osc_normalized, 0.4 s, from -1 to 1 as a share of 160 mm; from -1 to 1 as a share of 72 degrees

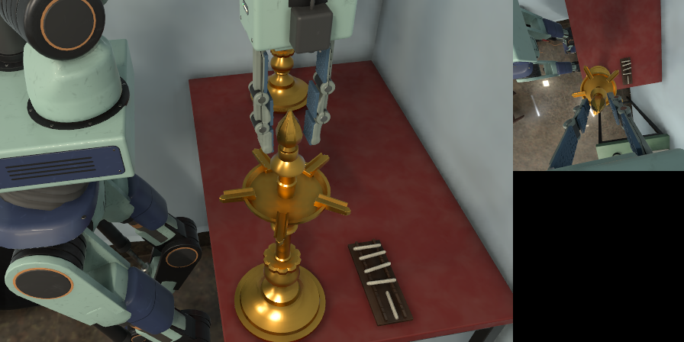R 301 -231 1098, 0 0 -100, 100 9 0, 42. Base. Camera 193 -650 1466, 12 69 -71, 99 -17 0

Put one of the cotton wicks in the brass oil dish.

[-0.029, 0.166, 0.272, 0.009, -0.001, 0.196, 0.39, 0.000, 0.000, 0.000]
